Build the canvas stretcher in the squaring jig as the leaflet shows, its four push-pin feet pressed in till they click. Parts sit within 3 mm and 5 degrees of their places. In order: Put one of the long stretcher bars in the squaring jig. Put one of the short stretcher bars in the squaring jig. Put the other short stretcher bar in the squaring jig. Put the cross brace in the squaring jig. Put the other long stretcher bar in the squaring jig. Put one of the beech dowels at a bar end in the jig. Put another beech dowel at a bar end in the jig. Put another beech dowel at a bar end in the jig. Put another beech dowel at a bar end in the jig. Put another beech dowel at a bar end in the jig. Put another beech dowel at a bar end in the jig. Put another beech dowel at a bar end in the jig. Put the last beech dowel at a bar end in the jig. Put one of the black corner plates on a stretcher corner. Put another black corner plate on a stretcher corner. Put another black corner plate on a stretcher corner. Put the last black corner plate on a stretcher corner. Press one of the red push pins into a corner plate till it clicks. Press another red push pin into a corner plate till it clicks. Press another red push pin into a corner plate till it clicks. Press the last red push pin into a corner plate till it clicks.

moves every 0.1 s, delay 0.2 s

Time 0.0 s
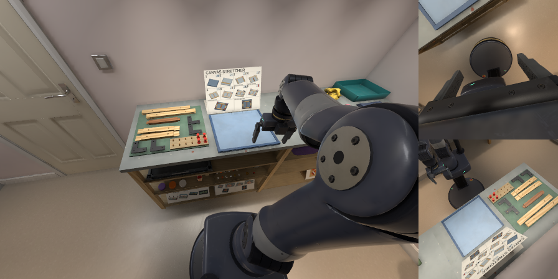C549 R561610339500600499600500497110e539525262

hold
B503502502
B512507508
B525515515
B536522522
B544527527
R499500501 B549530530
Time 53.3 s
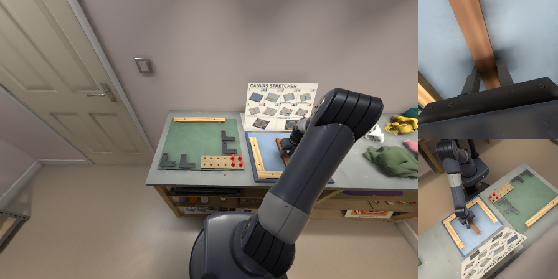C549 R607666359500600500600500498033e573550309

R500500495
R499500493
R499500493
R500500494
R500500494
R500500493
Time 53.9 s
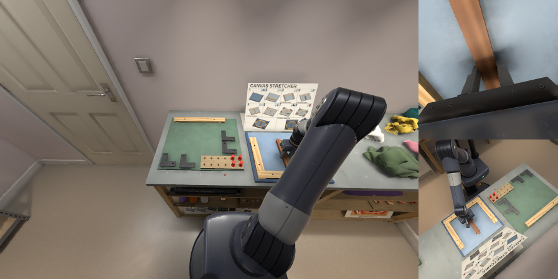C549 R607666357500600500600500498033e573549308

R500500493
R500500494
R500500494
hold
R500499499
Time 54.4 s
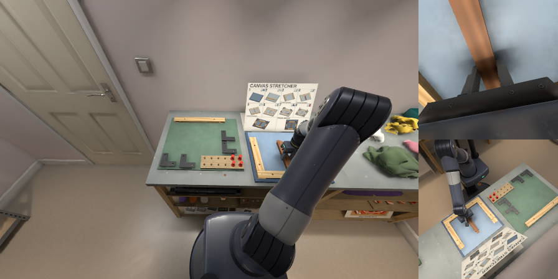C549 R607666354500600500600500498033e573548306

hold
hold
hold
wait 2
R499500499500500500511
hold
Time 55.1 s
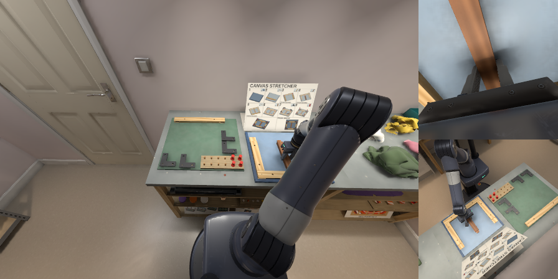C549 R607666354500600500600500498033e573548306

hold
hold
R500496500
R500486500
R496475502500499500500
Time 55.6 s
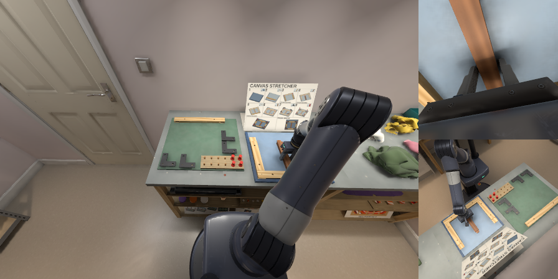C549 R607666354500600500600500498044e573548306

R485467507501495499500
R472468514502490499500
R461474519503486500500
R455481523504484500494
R453487524504483500500
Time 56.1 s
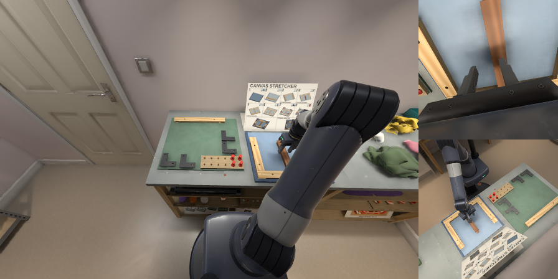C549 R599652359501600502600499508044e566542302

R453490524504483499500
R452491525504483499500
R452492525504483499495
R453494526504483499500
R453495526504483499500
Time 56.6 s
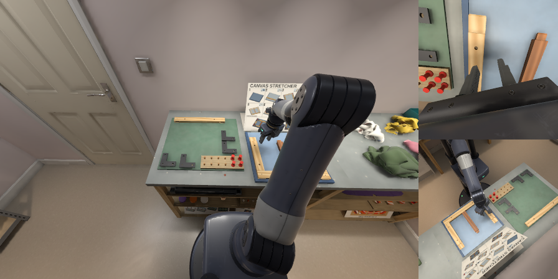C549 R571646374501600510591495542033e551538302

R453496527504483498500
R454496527504483498496
R453497528504483498500
R454499529504484498500
R455500530505484497500
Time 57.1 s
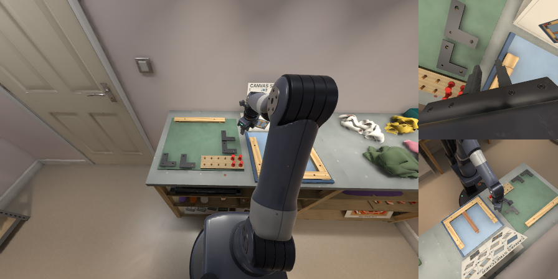C549 R548644388501599516575489566029e543540307

R456500530505484497495
R456501530504484497500
R456502531504484497500
R457503531504485497500
R457504532504485496496
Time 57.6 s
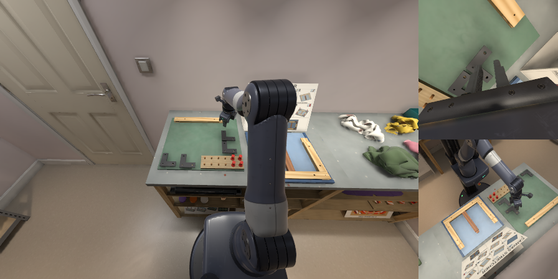C549 R524644405501597523551480584024e532547316

R457504533504485496500
R457505533504485496496
R459507533504485496500
R460510533504485496500
R462513532504487496500
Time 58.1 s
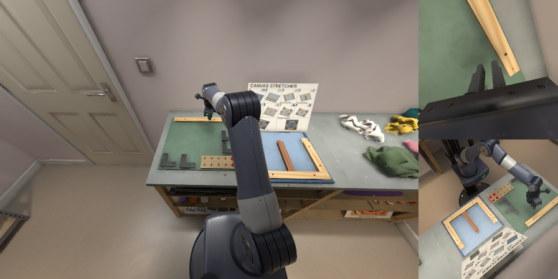C549 R501647423501596529524471593016e521561327

R468516529504489496500
R480518521503493498500
R490516513501496499500
R498507505
R500501501
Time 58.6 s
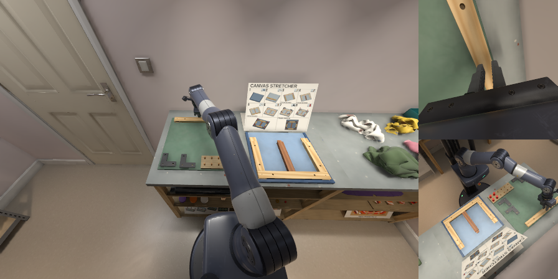C549 R484656438501594534503466594016e510585338

R501498499501500501500
hold
hold
R502506503
R502512506
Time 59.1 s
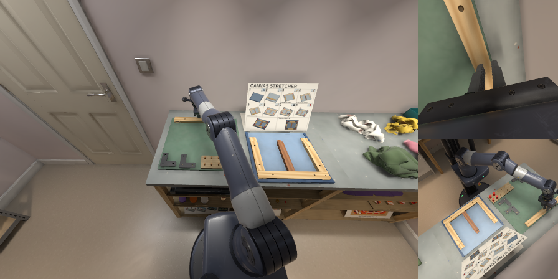C549 R484657439501594534502466594016e510588339

R502514505
R502511502
R501506498
R501503495
R501503491
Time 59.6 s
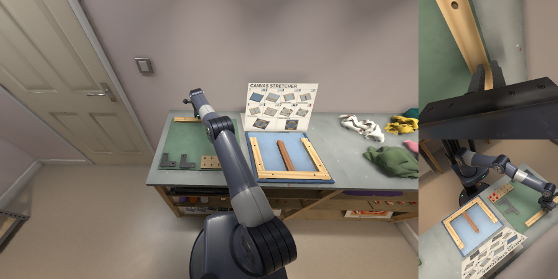C549 R484662441501594534502466594016e510595341

R501503487
R500503486
R500503485
R501503487
R501502490
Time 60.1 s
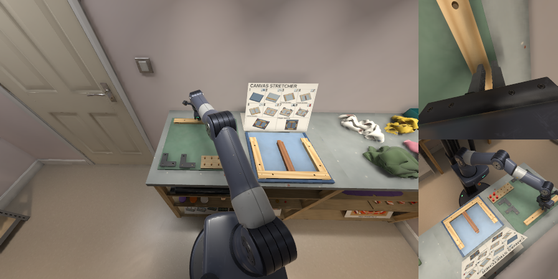C549 R484662437501594535502465594015e510587339

R501498492
R501491490
R501480480499500501500
R502471469498500502507
R503470459496500503500
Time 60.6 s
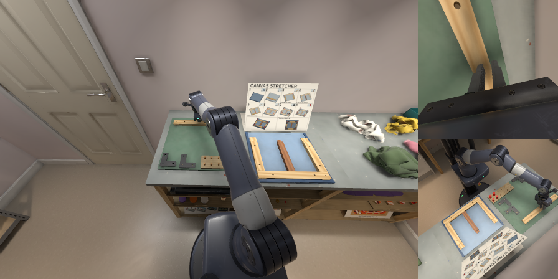C549 R484658430500594534502466594016e511576334

R505474452495499503514
R506476450494499504500
R508478453492499505512
R513489476489499507500
R516501501487498508507
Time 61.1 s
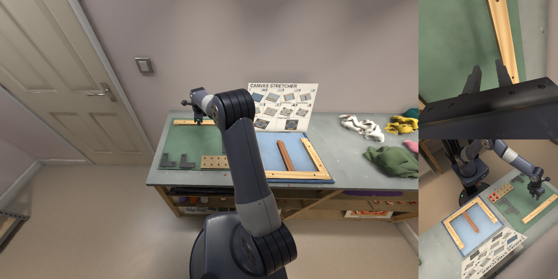C549 R486646409494596527503473596035e514556322

R514513526490498507500
R510519540493499505506
R508521545495499504500
R507519541496499504500
R506516531
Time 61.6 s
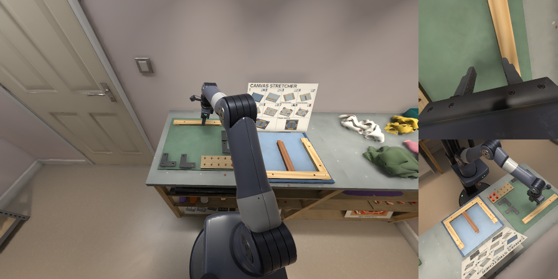C549 R492650417483598509503491600052e520565330

R504512521499500502500
R502505510
hold
hold
hold
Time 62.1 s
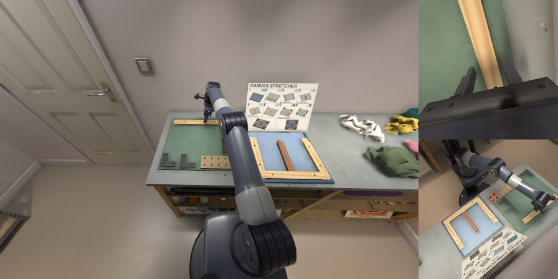C549 R494657429479598505502495600052e522590343

hold
hold
hold
R502498499
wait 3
R499509498
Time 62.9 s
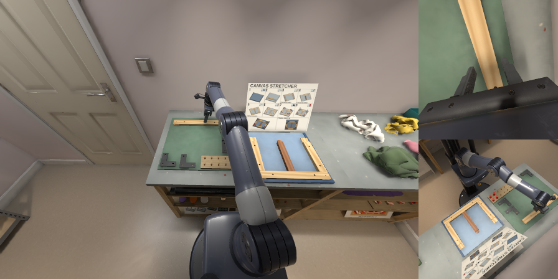C549 R494657429479598506502495600052e522590343

R498518498
R497520499
R497517499
R498510499
R500505499500500500460
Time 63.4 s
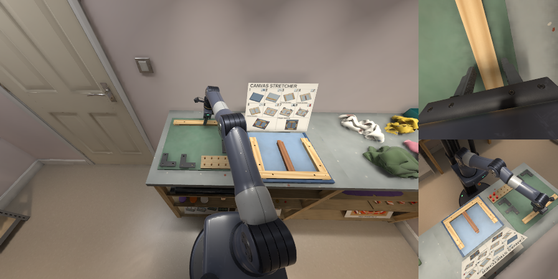C549 R493664429479598506502495600052e521592344

R501501499500500500460
R501500499500500500460
R501499499500500500460
R501497499500500500490
R503487499500500500490
